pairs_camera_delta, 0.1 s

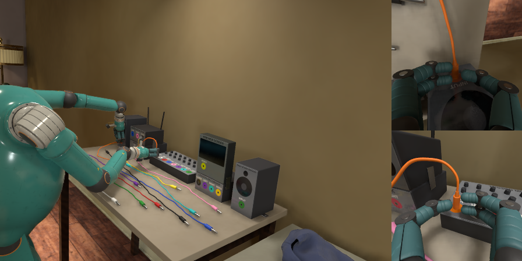R -226 112 1603, 51 0 86, 86 8 -51, 12, tips 0 -15 130, 12 14 131, -12 14 131. L -489 60 1842, -20 84 50, -53 -53 67, 13, tips 0 15 129, 12 -14 131, -12 -14 131. Base. Camera 554, 9 -97 -22

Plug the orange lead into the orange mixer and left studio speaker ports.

R: position x=-21 y=-13 z=-29 rotation rx=-4.4 ry=-3.2 rz=-1.4 grip=+2 thumb thumb_x=+0 thumb_y=-1 thumb_z=+0 index index_x=+0 index_y=+1 index_z=+0 middle middle_x=+0 middle_y=+2 middle_z=-1 | L: position x=-7 y=-22 z=-19 rotation rx=-0.2 ry=-1.9 rz=-0.8 grip=+2 thumb thumb_x=+0 thumb_y=+1 thumb_z=+0 index index_x=+0 index_y=-2 index_z=+0 middle middle_x=+0 middle_y=-1 middle_z=+1 | base forward=+0 left=+0 turn_left=+0.0
